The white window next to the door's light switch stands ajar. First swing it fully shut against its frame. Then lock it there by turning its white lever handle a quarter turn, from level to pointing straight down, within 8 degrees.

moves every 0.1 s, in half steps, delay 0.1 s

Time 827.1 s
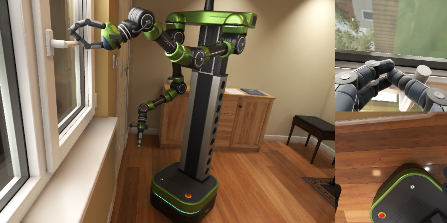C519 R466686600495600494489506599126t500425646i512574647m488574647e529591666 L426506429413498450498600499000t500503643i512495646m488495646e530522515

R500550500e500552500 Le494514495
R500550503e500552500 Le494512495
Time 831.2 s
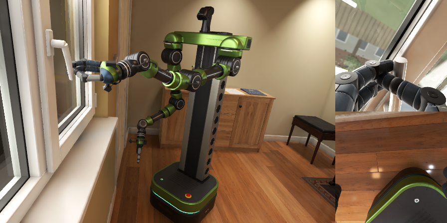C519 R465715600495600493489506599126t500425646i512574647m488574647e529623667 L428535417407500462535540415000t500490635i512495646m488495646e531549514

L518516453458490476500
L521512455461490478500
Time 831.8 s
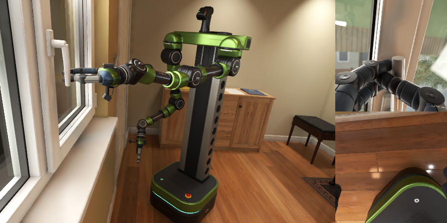C519 R465715600495600493489506599126t500425646i512574647m488574647e529623667 L429538410410503457543505410000t500489636i512494647m488495646e530544512

hold
hold
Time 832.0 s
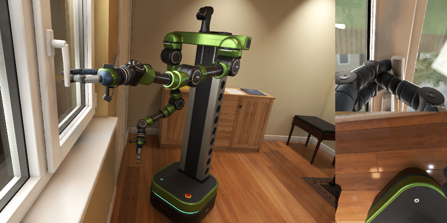C519 R465715600495600493489506599126t500425646i512574647m488574647e529623667 L429538409410503455545500410000t500489636i512493647m488495646e530543512

L521502484498498499500
L518502484
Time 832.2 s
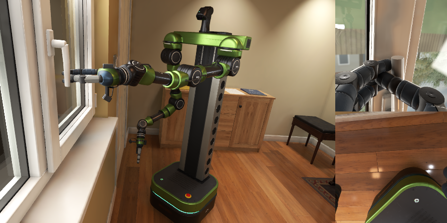C519 R465715600495600493489506599126t500425646i512574647m488574647e529623667 L429538409411503455545499411000t500489636i512493647m488495646e530543513

hold
hold
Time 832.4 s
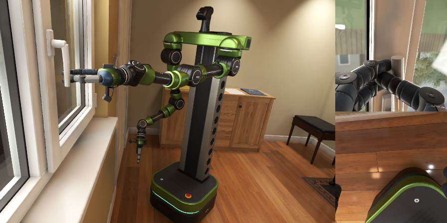C519 R465715600495600493489506599126t500425646i512574647m488574647e529623667 L429538409411503455545499411000t500489636i512493647m488495646e530543512

L520502485
hold
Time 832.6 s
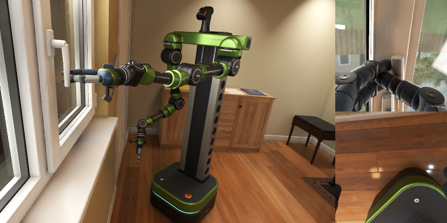C519 R465715600495600493489506599126t500425646i512574647m488574647e529623667 L429538409411503455545498411000t500489636i512493647m488495646e530541512

hold
hold
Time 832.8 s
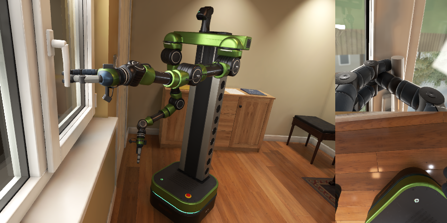C519 R465715600495600493489506599126t500425646i512574647m488574647e529623667 L429538409411503455545498410000t500489636i512493647m488495646e530542512

L525502482
L528502479
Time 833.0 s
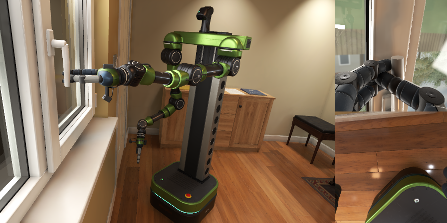C519 R465715600495600493489506599126t500425646i512574647m488574647e529623667 L429538409411503455545498410000t500489636i512493647m488495646e530542512

L530502476i500521489
L532502474
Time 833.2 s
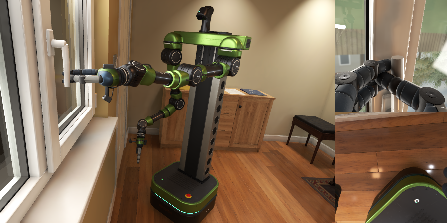C519 R465715600495600493489506599126t500425646i512574647m488574647e529623667 L429538409410503456544498410000t500489636i512493647m488495646e530542512

L533502475
hold
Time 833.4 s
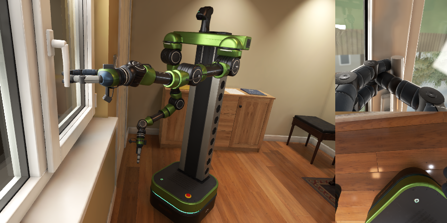C519 R465715600495600493489506599126t500425646i512574647m488574647e529623667 L429538408410503456544498410000t500489636i512493648m488494647e531542512

hold
L529500480
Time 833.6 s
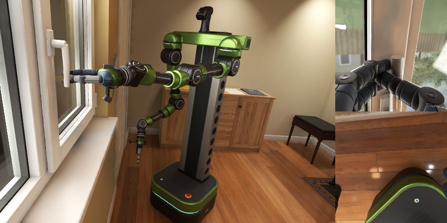C519 R465716600495600493489506599126t500425646i512574647m488574647e529623667 L430538408410503456544498410000t500489636i512492648m488494647e531542512

R503498497 L531500478
hold
hold
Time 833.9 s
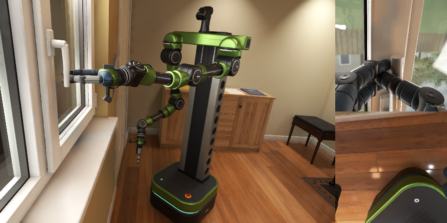C519 R465716600495600493489506599126t500425646i512574647m488574647e529623667 L430538408410503456544498410000t500489636i512492648m488494647e531542512

R503498500 L529500480
hold
L526500487
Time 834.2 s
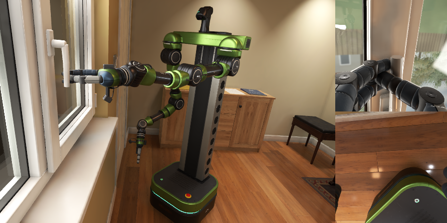C519 R465716600495600493489506599126t500425646i512574647m488574647e529623667 L430538408410503456544498410000t500489636i512492648m488494647e531542512

L523500501
L522500521
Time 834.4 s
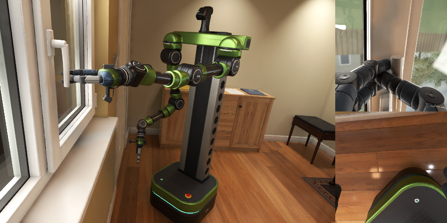C519 R465716600495600493489506599126t500425646i512574647m488574647e529623667 L430538408410503456544498410000t500489636i512492648m488494647e531542512

L526498547t500496497
L538498567t500495497i500521489m500520490
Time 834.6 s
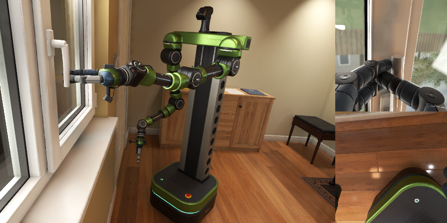C519 R465716600495600493489506599126t500425646i512574647m488574647e529623667 L430538408411503455545498411000t500490637i512493648m488494647e531548513

L548496580t500501501i500510495m500510495
L565496579t500507505i500503499m500503499
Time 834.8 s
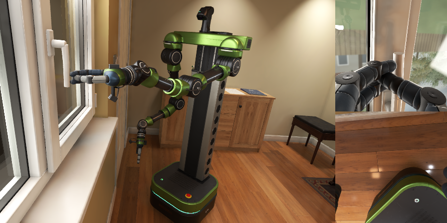C519 R466715599495600494488506599126t500425646i512574647m488574647e529623667 L433538411411503454546498411000t500491637i512498645m488498646e533559515

L586496568t500531513i500475507m500474507
L600496551t500564513i500447506m500446506
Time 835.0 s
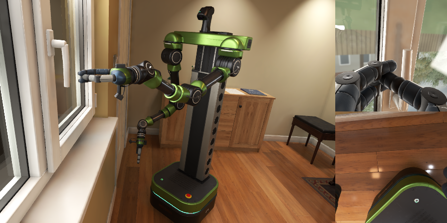C519 R466715599495600494489506599126t500425646i512574647m488574647e529623666 L438538419411503454546498411000t500493638i512498646m488498646e535570519

L606498535t500578508i500433501m500439503
L593498522t500553499m500451496
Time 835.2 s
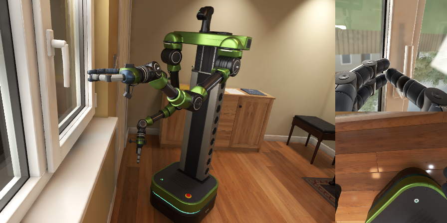C519 R465715600495600493489506599126t500425646i512574647m488574647e529623666 L446538424411503454546498411019t500515649i512480652m488479652e538579521

R503500497 L572498513t500531493i500470493m500470493
L546498510
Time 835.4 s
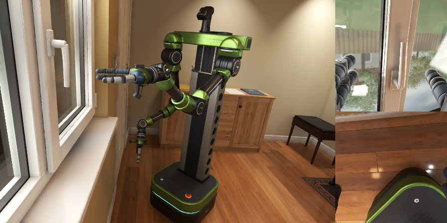C519 R465715600495600494489506599126t500425646i512574647m488574647e529623667 L454538426411503454546498411105t500562650i512438651m488441652e542584522

hold
L510498503i500498499
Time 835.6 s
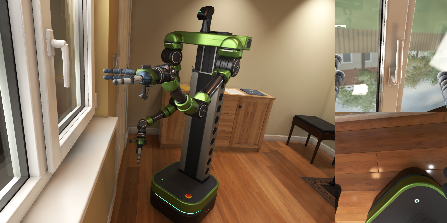C519 R466715600495600494489506599126t500425646i512574647m488574647e529623667 L458538427411503454546498411126t500573647i512428648m488429648e545587522

hold
hold
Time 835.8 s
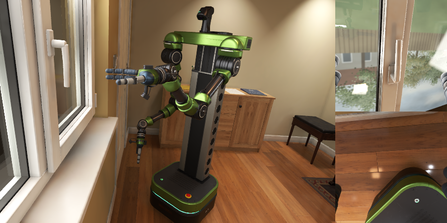C519 R466715599495600494489506599126t500425646i512574647m488574647e529623667 L459538427411503454546498411126t500575646i512426647m488426647e545588522

hold
hold
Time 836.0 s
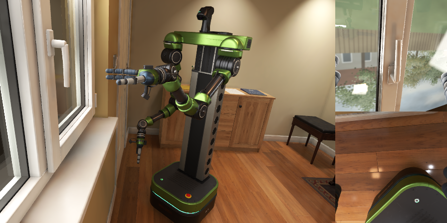C519 R466716599495600494489506599126t500425646i512574647m488574647e529623667 L459538427411503454546498411126t500575646i512426647m488426647e545588522

hold
hold
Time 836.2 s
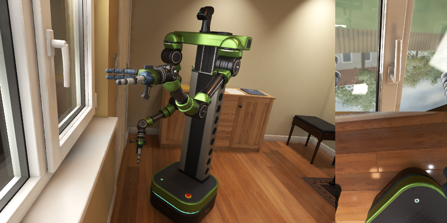C519 R466715599495600494489506599126t500425646i512574647m488574647e529623667 L460538427411503454546498411126t500575646i512426647m488426647e545588522

hold
hold
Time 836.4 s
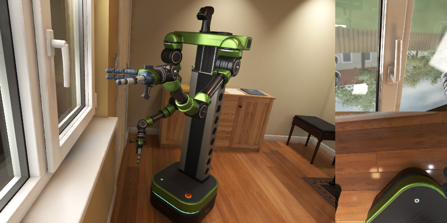C519 R466715599495600494489506599126t500425646i512574647m488574647e529623667 L460538427411503454546498411126t500575646i512426647m488426647e545588522

done
